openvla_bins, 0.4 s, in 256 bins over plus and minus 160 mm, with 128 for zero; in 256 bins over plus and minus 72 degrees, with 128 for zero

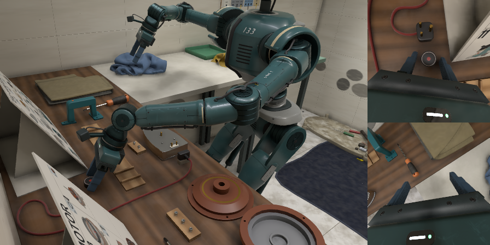R -219 -291 1306, -51 81 30, -26 -47 85, 100. L -254 157 821, -50 82 27, -30 -46 84, 56. Base. Camera 558, 4 -88 -48

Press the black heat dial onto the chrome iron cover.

128 128 128 128 128 128 233 128 129 129 128 127 128 46 128 128 128
